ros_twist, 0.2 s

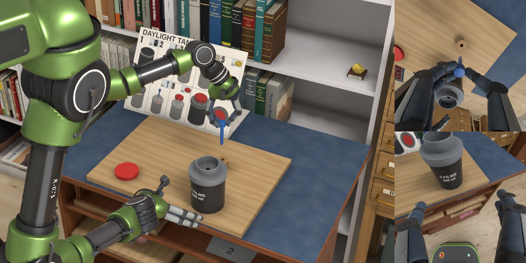R 415 -108 126, 79 3 -61, 4 -100 0, 126, tips 0 -75 145, 12 74 146, -12 74 147. L 695 16 215, -1 1 -100, 67 -74 -1, 12, tips 0 16 145, 12 -14 147, -12 -13 147. Camera -373 -1104 1313, 53 61 -59, 75 -66 -1

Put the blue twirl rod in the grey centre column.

right_twist: {linear: {x: 0.000, y: 0.000, z: 0.000}, angular: {x: 0.00, y: 0.00, z: 0.00}}
right_gripper: {position: 0.126}
right_thumb: {thumb_x: 0.000, thumb_y: 0.000, thumb_z: 0.000}
right_index: {index_x: 0.000, index_y: 0.000, index_z: 0.000}
right_middle: {middle_x: 0.000, middle_y: 0.000, middle_z: 0.000}
left_twist: {linear: {x: -0.140, y: -0.086, z: 0.087}, angular: {x: 0.02, y: -0.01, z: -0.72}}
left_gripper: {position: 0.001}
left_thumb: {thumb_x: 0.000, thumb_y: 0.000, thumb_z: 0.000}
left_index: {index_x: 0.000, index_y: 0.000, index_z: 0.000}
left_middle: {middle_x: 0.000, middle_y: 0.000, middle_z: 0.000}
